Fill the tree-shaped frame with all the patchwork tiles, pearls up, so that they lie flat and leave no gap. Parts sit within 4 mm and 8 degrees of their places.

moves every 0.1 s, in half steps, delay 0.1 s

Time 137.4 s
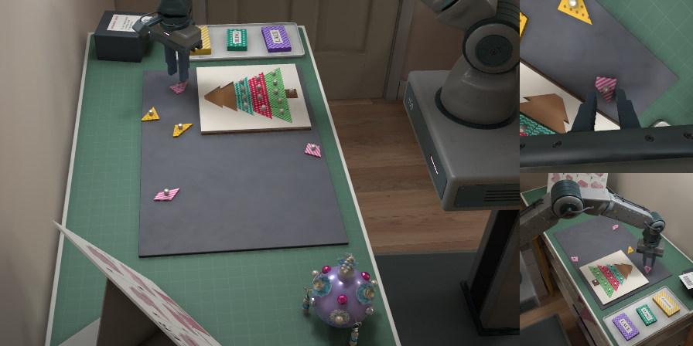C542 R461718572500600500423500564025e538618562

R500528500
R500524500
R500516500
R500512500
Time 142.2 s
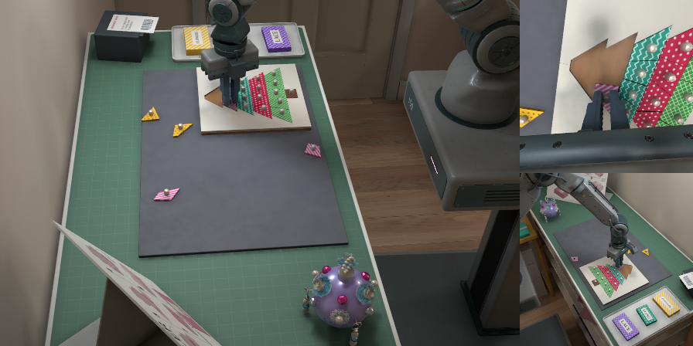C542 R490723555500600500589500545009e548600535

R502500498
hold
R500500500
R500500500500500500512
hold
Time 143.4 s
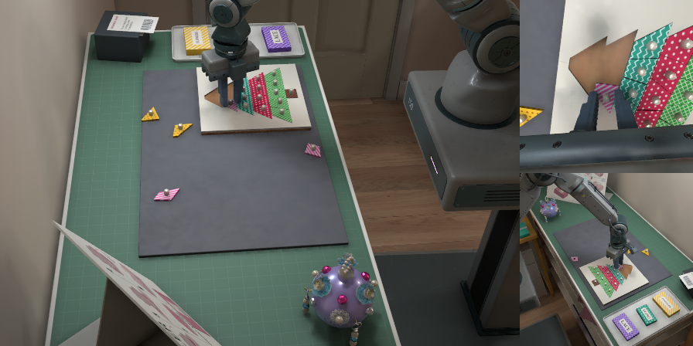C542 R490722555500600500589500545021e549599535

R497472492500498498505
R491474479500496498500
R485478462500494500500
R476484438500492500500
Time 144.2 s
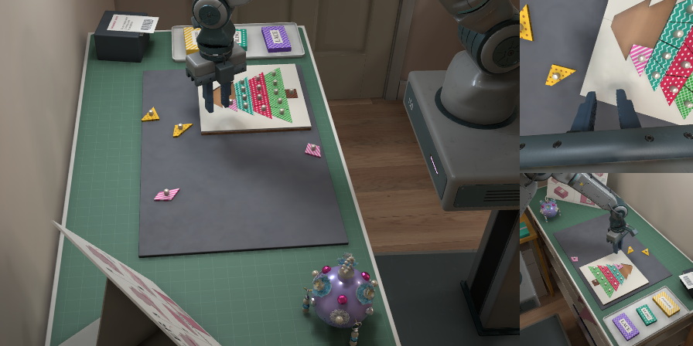C542 R480714530501600500583499556026e549601523

R455500385498484500500
R455502385498484500500
R456502387500484502500
R458504392500484502500
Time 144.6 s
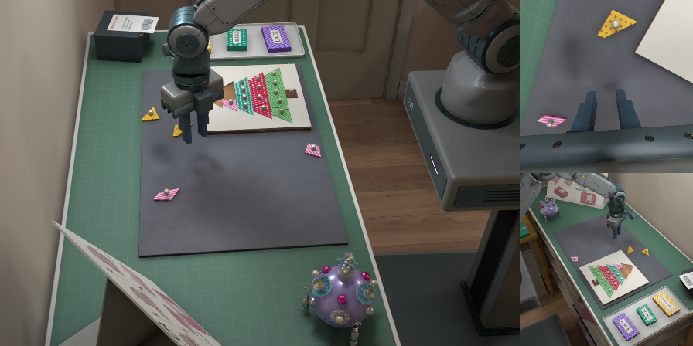C542 R471715508501600500577499564026e544609513

R463506402500486500500
R470508423500488500500
R477510442500490500500
R486510466
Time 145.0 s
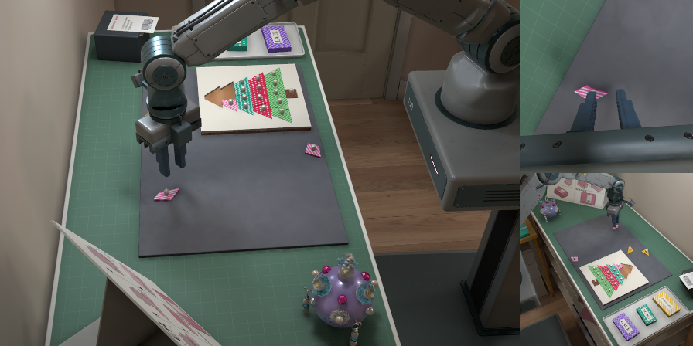C542 R464716488501600501569499572026e540619505

R492510483498498500500
R497504492
R500500498
hold
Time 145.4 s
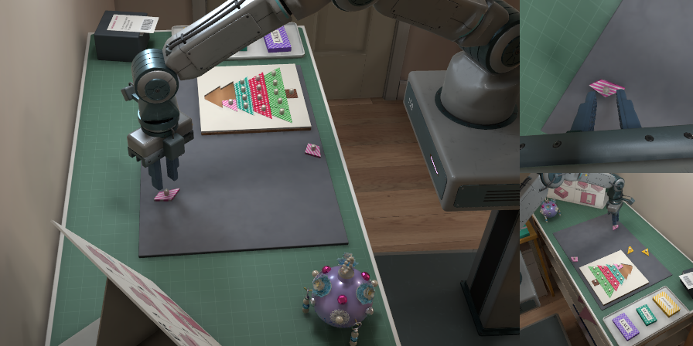C542 R462717485501600500569500573026e539621504

hold
R500514500500500502500
R500526500
R502530502
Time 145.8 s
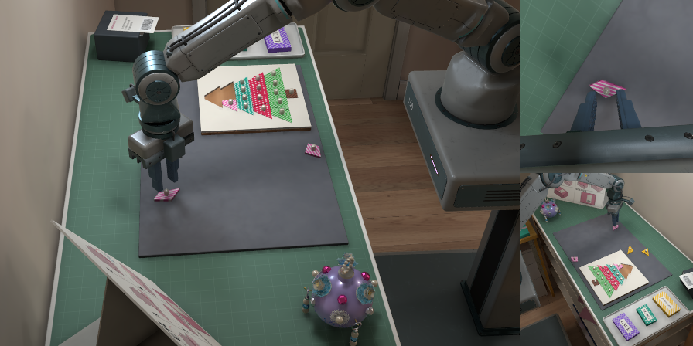C542 R462720485500600500569500573026e539622504

R502524502
R500518500
R500512500
hold
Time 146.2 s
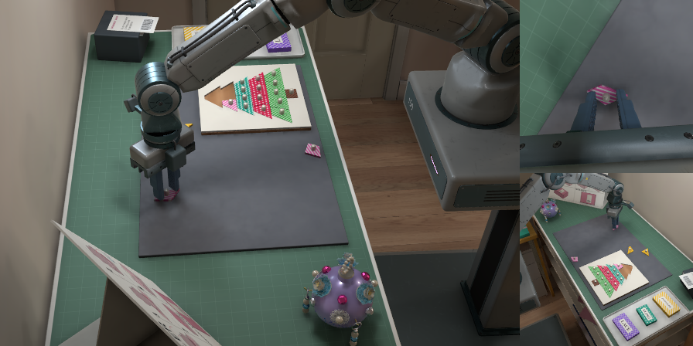C542 R463724485500600500569500573026e538624504

hold
R500500500500500500482
hold
hold
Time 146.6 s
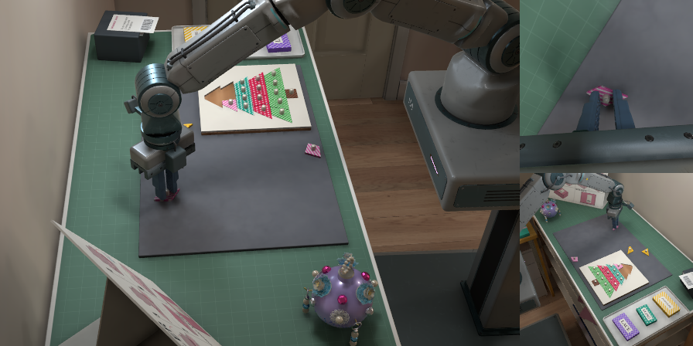C542 R463725485500600500569500573009e538624504

R500500500500500500497
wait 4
R500490500
R500480500
R500470504
R503464508500498500500
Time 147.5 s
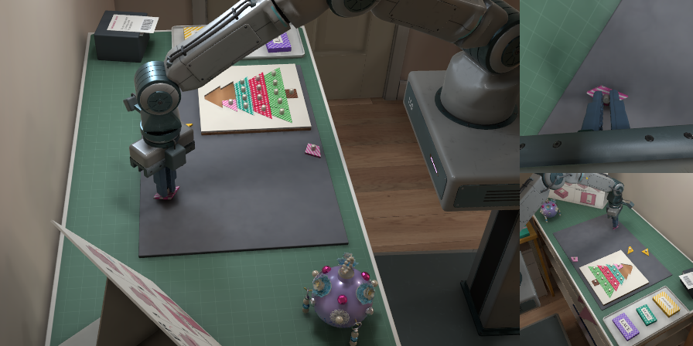C542 R463722485500600500569500573009e539622504

R507464521500496500500
R511468539500494500500
R518478564500490500500
R523488586500486500500
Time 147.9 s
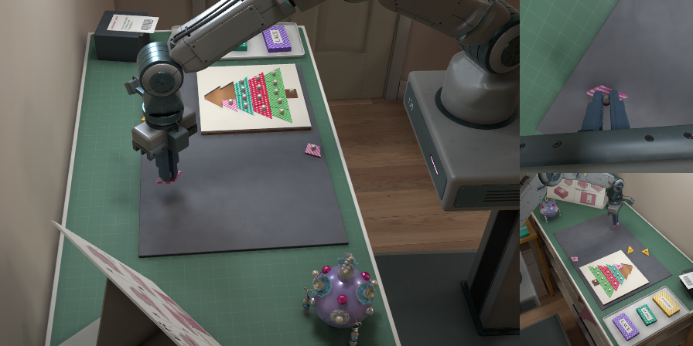C542 R464715491500600500566500575009e542614509

R529496603500482498500
R532498613500480498500
R535500619500480500500
R535500619500478500500
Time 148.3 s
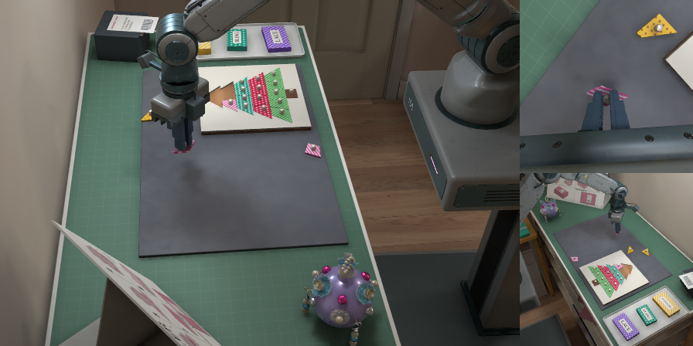C542 R471714514500600500555500583009e545605521

R535500619500478498500
R533500617500480498500
R535500617500480500500
R535500617500480500500
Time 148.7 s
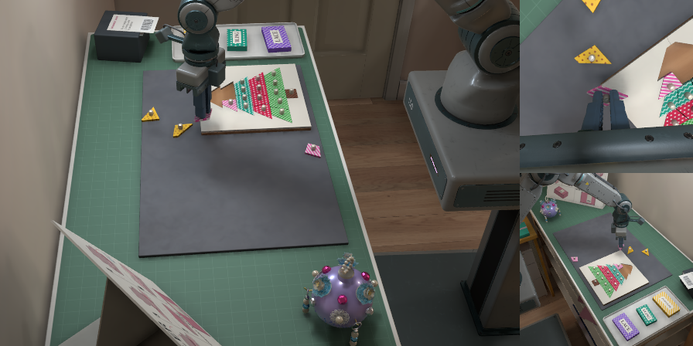C542 R479714539500600499541500591009e548600536

R532502611502482498500
R529506599502482498500
R522510578500486500500
R518512560500490500500
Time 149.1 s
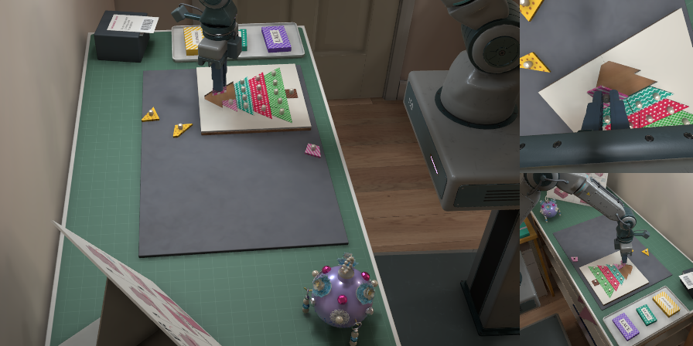C542 R486715564500600500527500596009e550599547

R513512537500494500500
R506510517
R501506506
hold
